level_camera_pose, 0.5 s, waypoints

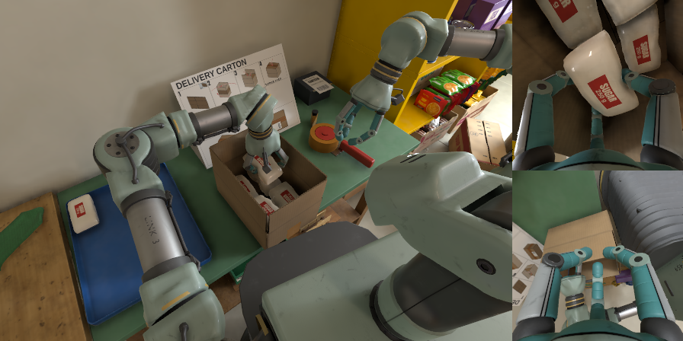R 215 476 491, -35 91 -24, -13 -30 -94, 20, tips 0 -18 146, 16 9 147, -15 9 147. L 18 606 522, 10 98 18, -80 19 -57, 63, tips 0 43 147, 31 -20 147, -32 -20 147. Base. Camera 733, -1 78 63, 100 2 0
R554619373465591476487470406020t500500500i500500500m500500500 L505651380510598518420519443063t500500500i500500500m500500500 B500500500

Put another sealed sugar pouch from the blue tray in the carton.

L505665384510598518420519443047t500496499i498503499m502502500
